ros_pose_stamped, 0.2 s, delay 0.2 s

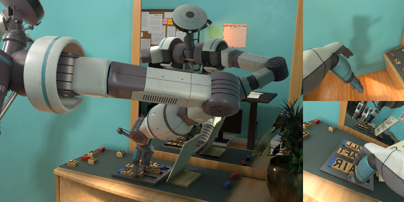R 555 -313 53, 1 21 -98, 97 -22 -4, 28, tips 22 24 153, 23 90 155, 9 56 79. L 702 304 485, 0 0 -100, -100 0 0, 119, tips 22 14 152, 30 -130 154, 6 -130 154. Camera -969 -748 649, 95 24 -17, 25 -97 3
right_pose: {position: {x: 0.5553, y: -0.3132, z: 0.0533}, orientation: {x: -0.778, y: -0.620, z: -0.067, w: 0.080}}
right_gripper: {position: 0.0283}
right_thumb: {thumb_x: 0.0216, thumb_y: 0.0244, thumb_z: 0.1535}
right_index: {index_x: 0.0226, index_y: 0.0897, index_z: 0.1546}
right_middle: {middle_x: 0.0089, middle_y: 0.0563, middle_z: 0.0786}
left_pose: {position: {x: 0.7025, y: 0.3039, z: 0.4848}, orientation: {x: 0.707, y: -0.708, z: 0.000, w: 0.001}}
left_gripper: {position: 0.1190}
left_thumb: {thumb_x: 0.0216, thumb_y: 0.0136, thumb_z: 0.1519}
left_index: {index_x: 0.0299, index_y: -0.1297, index_z: 0.1536}
left_middle: {middle_x: 0.0058, middle_y: -0.1302, middle_z: 0.1545}

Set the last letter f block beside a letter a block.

right_pose: {position: {x: 0.5554, y: -0.3131, z: 0.0715}, orientation: {x: -0.778, y: -0.620, z: -0.067, w: 0.080}}
right_gripper: {position: 0.0301}
right_thumb: {thumb_x: 0.0217, thumb_y: 0.0235, thumb_z: 0.1534}
right_index: {index_x: 0.0224, index_y: 0.0923, index_z: 0.1546}
right_middle: {middle_x: 0.0089, middle_y: 0.0543, middle_z: 0.0876}
left_pose: {position: {x: 0.7025, y: 0.3039, z: 0.4849}, orientation: {x: 0.706, y: -0.708, z: 0.000, w: 0.001}}
